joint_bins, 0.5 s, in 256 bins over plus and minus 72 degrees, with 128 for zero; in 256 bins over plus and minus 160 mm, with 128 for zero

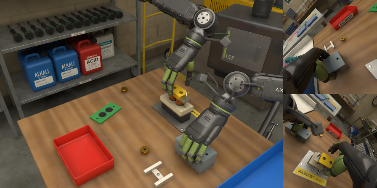R joints 127 31 -103 126 -96 88 -72, 400 -85 927, 0 1 -100, 97 -25 0, 64, tips 15 8 125, 23 87 126, 6 86 125, -10 40 67, -21 39 60. L joints 101 33 -99 103 66 -67 64, 530 67 842, -1 0 -100, -97 25 1, 51, tips 15 -13 124, 21 -79 125, 4 -79 125, -13 -79 121, -28 -78 109. Torso joints 249. Base. Camera 1013 279 1416, -61 -52 -60, -65 76 0

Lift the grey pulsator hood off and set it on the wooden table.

126 128 126 130 125 127 130 170 128 128 128 128 128 128 128 128 128 128 128 128 128 128 128 127 128 128 128 127 129 128 96 128 128 128 128 128 128 128 128 128 128 128 128 129 128 128 128 128 128 128
